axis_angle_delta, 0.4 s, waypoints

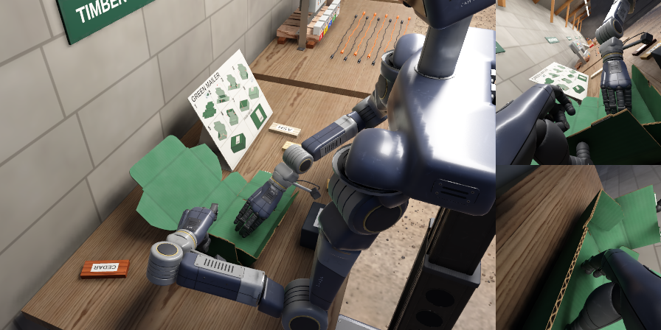R 393 -39 861, 44 0 -90, 7 100 3, 96, tips 9 -12 122, 16 105 124, 4 104 125, -13 105 122, -28 103 103. L 435 136 982, 7 -52 -85, -11 84 -53, 27, tips 16 -18 106, 16 -76 107, 6 -44 74, -10 -40 66, -21 -39 60. Base. Camera 50 733 1767, 33 -70 -63, -91 -42 -1

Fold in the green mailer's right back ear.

right position: 0.1 -0.4 -1.3; rotation: -0.87 0.49 -0.05 2.0; thumb: 0.6 0.4 0.2; index: 0.5 -0.2 0.1; middle: 0.0 -0.1 0.0; ring: 0.0 0.0 0.0; little: 0.0 -0.1 0.1
left position: 0.4 6.1 2.3; rotation: 0.99 0.12 0.02 3.4; gripper: 2.7; thumb: 0.0 0.0 0.0; index: 0.0 0.0 0.0; middle: 0.0 0.0 0.0; ring: 0.0 0.0 0.0; little: 0.1 0.0 -0.1
base: 0.0 0.0 0.0
